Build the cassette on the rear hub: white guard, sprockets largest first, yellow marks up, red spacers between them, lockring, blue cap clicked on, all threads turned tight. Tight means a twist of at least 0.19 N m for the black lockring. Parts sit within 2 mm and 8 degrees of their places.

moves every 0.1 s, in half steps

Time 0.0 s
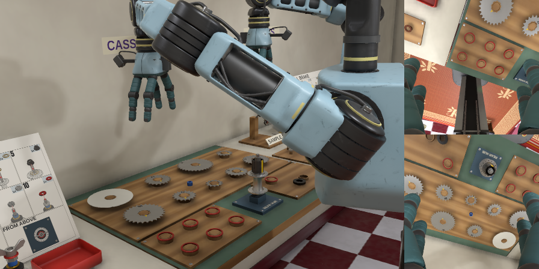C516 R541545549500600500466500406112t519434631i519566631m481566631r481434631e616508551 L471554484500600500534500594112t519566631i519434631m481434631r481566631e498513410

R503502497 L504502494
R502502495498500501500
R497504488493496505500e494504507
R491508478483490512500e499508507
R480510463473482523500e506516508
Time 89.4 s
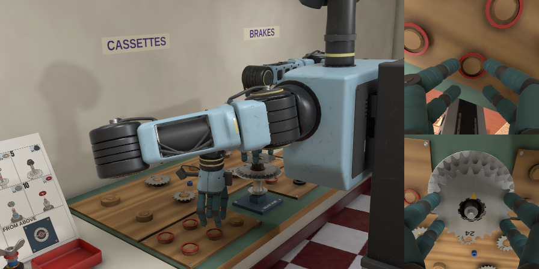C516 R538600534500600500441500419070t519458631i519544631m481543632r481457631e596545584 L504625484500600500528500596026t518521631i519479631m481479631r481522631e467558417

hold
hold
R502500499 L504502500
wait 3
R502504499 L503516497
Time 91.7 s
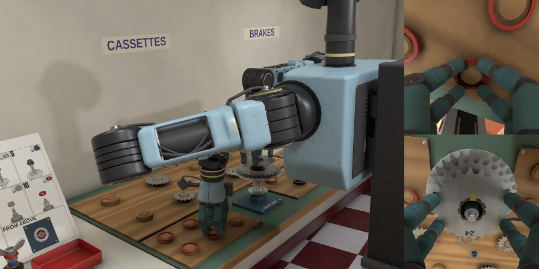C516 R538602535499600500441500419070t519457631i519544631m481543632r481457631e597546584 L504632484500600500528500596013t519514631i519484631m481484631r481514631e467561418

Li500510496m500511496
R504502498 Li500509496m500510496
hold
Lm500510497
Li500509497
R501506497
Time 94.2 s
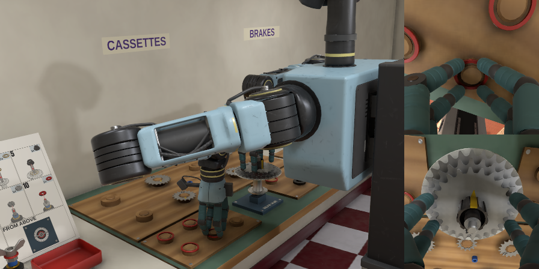C516 R538606535499600500441500419084t519450631i519550631m481549631r481451632e597548584 L504632484500600500528500596013t520514631i519484631m481484631r481514631e467561418

hold
hold
R503480497 L501500497
R504458498 L501496497
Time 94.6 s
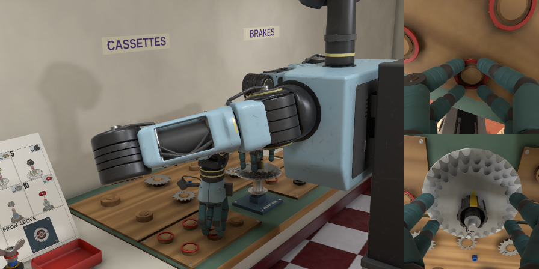C516 R538605535499600500441500419084t519450631i519550631m481549631r481451632e597548584 L504631484500600500528500596013t520514631i519484631m481484631r481514631e467561418

R509432505499500498500e504468498 L502488499
R518422516 L504478500
R541438539 L511460511
R562466565 L521442524
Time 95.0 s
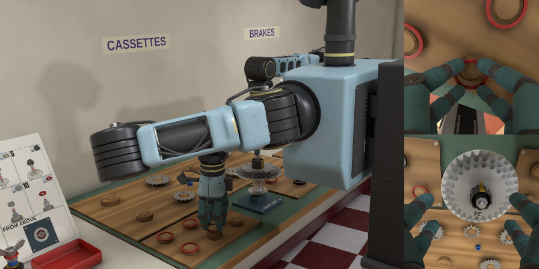C516 R541593539500600500441500419084t519450631i519550631m481549631r481450632e601543584 L505627484500600500528500596013t520514631i519484631m481484631r481514631e467560418

R579494584 L535424550
R588510593 L550414572
R588520595 L559412588t499493497i500511495m500512495r500488495
R584526590 L567414595i500513495m500513495r500487495e508468636
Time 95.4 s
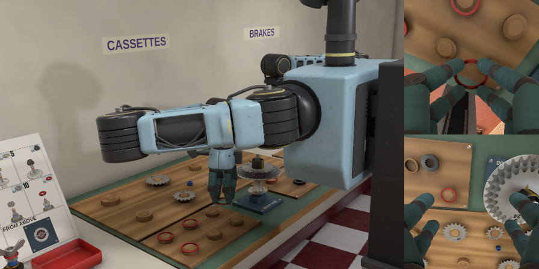C516 R555594554499600499441499419084t519450631i519550631m481549631r481450632e623545585 L512613496500600500528500596013t520513631i519484631m481484631r481514631e466556432

R569534570 L568418599t499492497m500514494r500486494e523464640
R552538550 L571420600
R530530529 L572426602
R514518512 L571432605
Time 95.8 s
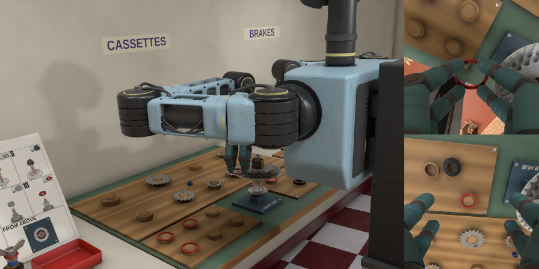C516 R563600562500600500441500419084t519450631i519550631m481549631r481450632e638548581 L524600513499600499528501596013t520513631i519484631m481484631r481514631e471549455

R505508502 L572444608
L572458608
L565484592
L550510570
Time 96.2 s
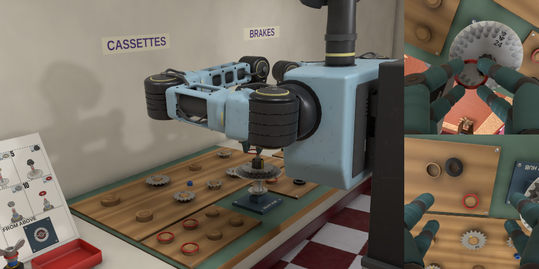C516 R563600563500600500441500419084t519450631i519550631m481549631r481450632e639548581 L535593531500600499528501596013t520513631i519484631m481484631r481514631e483545474

L529534542
L512546519
L502540504
Lt499493498i500511496m500512496r500488495
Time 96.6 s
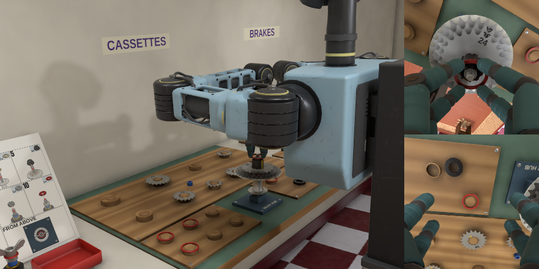C516 R563600563500600500441500419084t519450631i519550631m481549631r481450632e639548581 L538599535500600499528501596013t520513631i519484631m481484631r481514631e487547478

Lt499495498i500509497m500510496r500490496
hold
hold
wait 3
R500500496 L499500494
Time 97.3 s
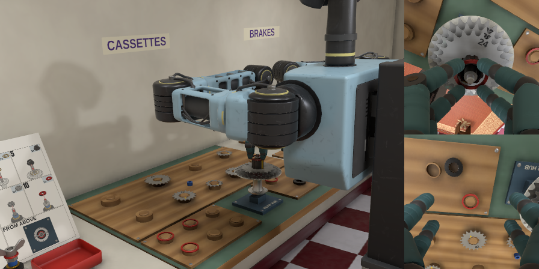C516 R563600563500600500441500419084t519450631i519550631m481549631r481450632e639548581 L538600535500600500528500596013t520514631i519484631m481484631r481514631e487548478

hold
L499500494
R500500496
hold
R500500496
hold
L503502497
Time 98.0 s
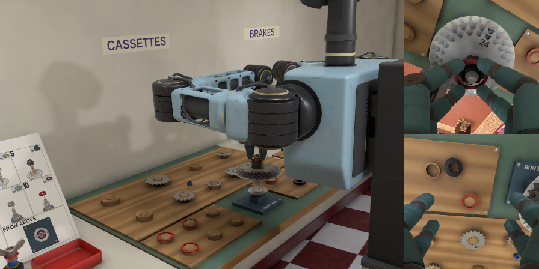C516 R563600562500600500441500419084t519450631i519550631m481549631r481450632e638548581 L537600535500600500528500596013t520514631i519484631m481484631r481514631e486548478

L503506497
L503508497502500499500
L502508495
L502506495
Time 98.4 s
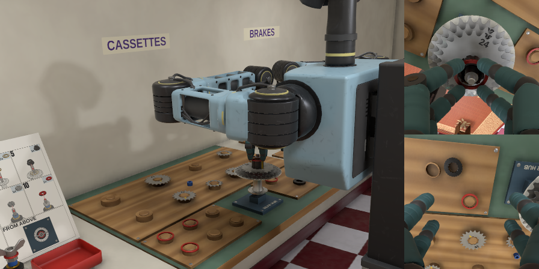C516 R563600562500600500441500419084t519450631i519550631m481549631r481450632e638548581 L538601535500600500528500596013t520514631i519484631m481484631r481514631e486548478

hold
L503502497
L504502498
L503502501
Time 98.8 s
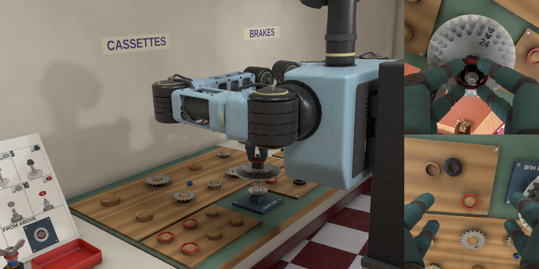C516 R563600562500600500441500419084t519450631i519550631m481549631r481450632e638548581 L538601535500600501528499596013t520514631i519484631m481484631r481514631e486548478

L500502500
L497502497
L496502495
L497502493
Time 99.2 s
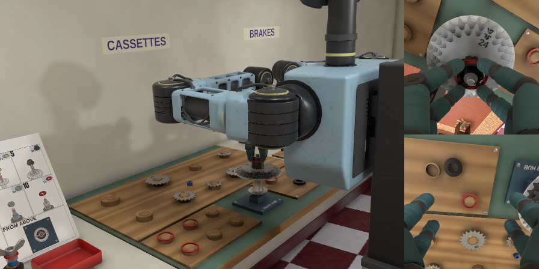C516 R563600562500600500441500419084t519450631i519550631m481549631r481450632e638548581 L538601535500600501528499596013t520513630i519484631m481484631r481514631e486548478

L501504491t499494498i500511496m500511496r500489496
Lt499493497i500512495m500512495r500488495
L502508495t499492497i500513495m500514495r500486494
L501508497
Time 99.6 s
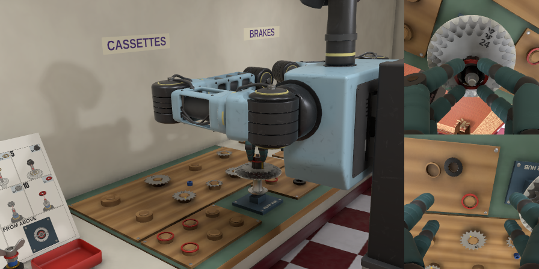C516 R563600563500600500441500420084t519450631i519550631m481549631r481450632e638548581 L538601534500600501528499596013t520514631i519485631m481485631r481515631e486548477

hold
Lt499493498i500511496m500512496r500488495
Lt499495498i500509497m500509496r500490496
hold
hold
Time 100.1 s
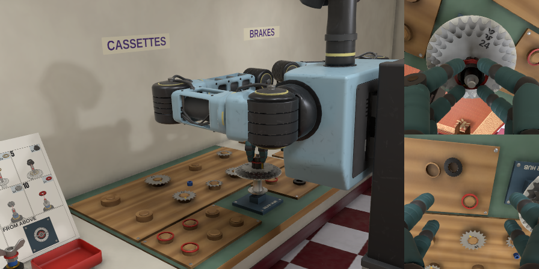C516 R563600562500600500441500419084t519450631i519550631m481549631r481450632e638548581 L538602535500600501528499596013t520514631i519484631m481484631r481514631e486549478

L500520496
L500534496
L500534496t499497499i500506498m500506498r500494497
Lt499502500i500500499m500500499r500500499
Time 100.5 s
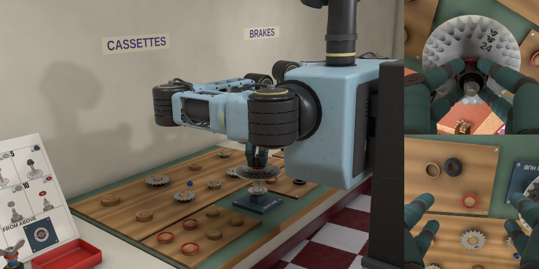C516 R563600562500600500441500419084t519450631i519550631m481549631r481450632e638548581 L538606535500600501528499596013t520514631i519484631m481484631r481515631e486550478

Lt499506500i500496500m500496500r500505500
Li500495500r500505500
Lt500505501i500495501m500495501r500505501
Lt500502500i500498500m500498500r500503500
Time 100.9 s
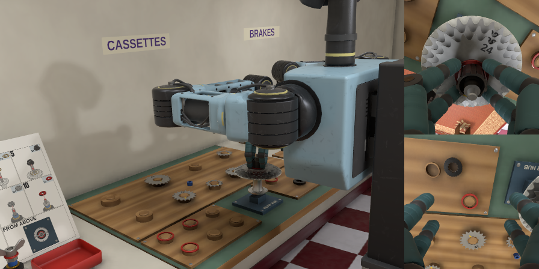C516 R563600562500600500441500419084t519450631i519550631m481549631r481450632e638548581 L538607535500600501528499596024t519520631i519480631m481480631r481520631e486551478

Lm500499500r500501500
L503498497t500502500i500498500m500498500r500502500
L503496497
L501494497
hold
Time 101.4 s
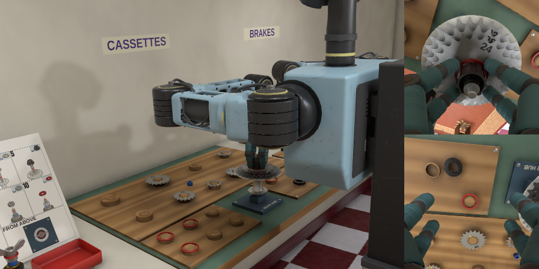C516 R563600562500600500441500419084t519450631i519550631m481549631r481450632e638548581 L538606535500600501528499596027t519522631i519479631m481479631r481521631e486551478

hold
hold
hold
L502478495t500512500i500488500m500488500r500512500
L498454496t500522500i500478500m500478500r500522500
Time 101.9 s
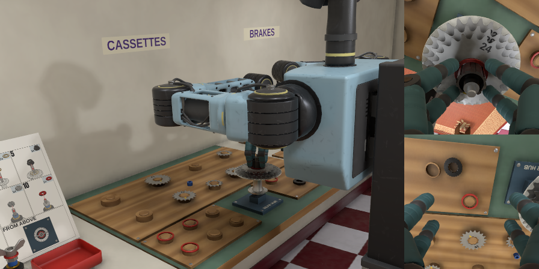C516 R563600562500600500441500419084t519450631i519550631m481549631r481450632e638548581 L538605535500600501528499596032t519524631i519477631m481477631r481523631e486550478

L485432500
L466428506498500501500
L432448514
L402476520
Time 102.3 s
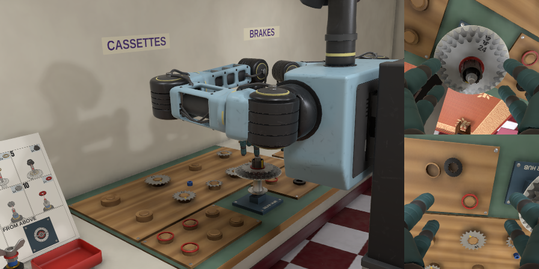C516 R563600562500600500441500419084t519450631i519550631m481549631r481450632e638548581 L533594536500600500528500596070t519544631i519457631m481457631r481543631e485545476

L385504525
L377524527
L378538526
L380548525
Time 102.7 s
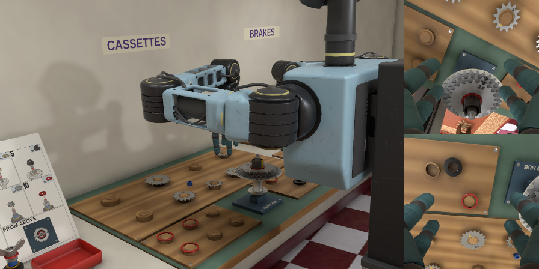C516 R563600562500600500441500419084t519450631i519550631m481549631r481450632e638548581 L513596541501600499528500596071t519544631i519457631m481457631r481543631e480546471

L384556524
L386562523
L388568522
L389572521
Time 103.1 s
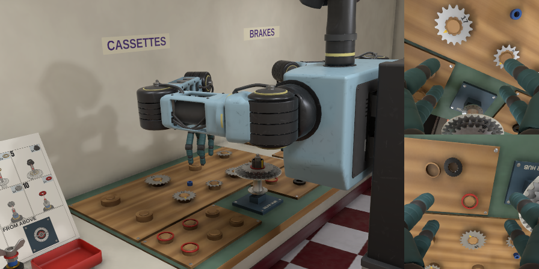C516 R563600562500600500441500419084t519450631i519550631m481549631r481450632e639548581 L494605546501600499528501596071t519544631i519457631m481457631r481543631e479550469

L393576520
L403576518
L424574511
L448566505
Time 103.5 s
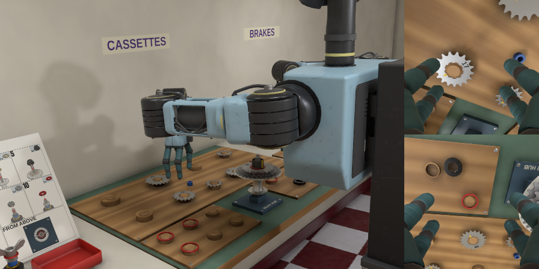C516 R563600562500600500441500419084t519450631i519550631m481549631r481450632e639548581 L477617550501600499528501596071t519544631i519457631m481457631r481543631e481556472

L474546500
hold
L499510494
hold
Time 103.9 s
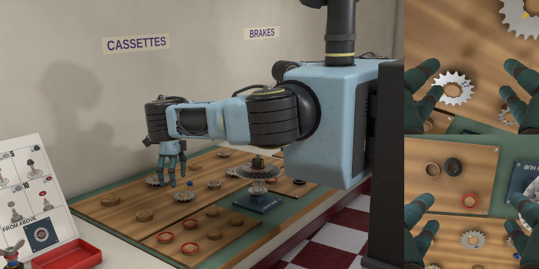C516 R563600562500600500441500419084t519450631i519550631m481549631r481450632e639548581 L474623551500600500528500596071t519544631i519457631m481457631r481543631e482558473

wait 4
L504500494
hold
hold
hold
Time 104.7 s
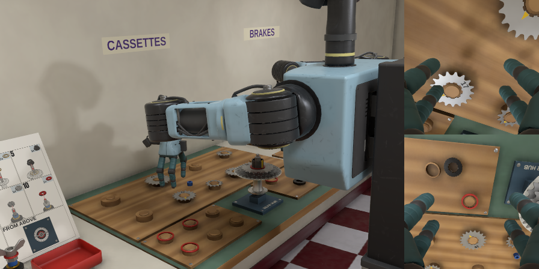C516 R563600562500600500441500419084t519450631i519550631m481549631r481450632e639548581 L474623551500600500528500596071t519544631i519457631m481457631r481543631e482558473

B503499500
B512497500
L502500495 B525494500
B535491500
